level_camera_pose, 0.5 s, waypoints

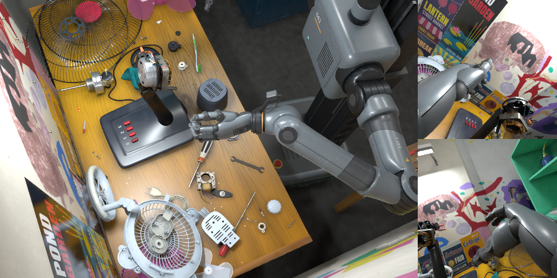R -2 1081 943, -47 21 -85, -80 -51 32, 82, tips 17 -1 125, 28 97 126, 6 98 125, -13 40 66. L 17 964 482, -74 19 64, 65 -3 76, 0, tips 67 -95 79, 27 -81 104, 6 -85 111, -16 -79 105. Base. Camera 1384, 3 93 38, 100 -4 0
R500770486453521415420449532082t500500500i500500500m500500500r500500500 L504741370426519564565497576000t500500500i500500500m500500500r500500500 B500500500

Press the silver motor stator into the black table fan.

R492766460423522440456413524087t500496498i500502499m500502499r500500501 L480744375456501590587525542000i500499500r500500501
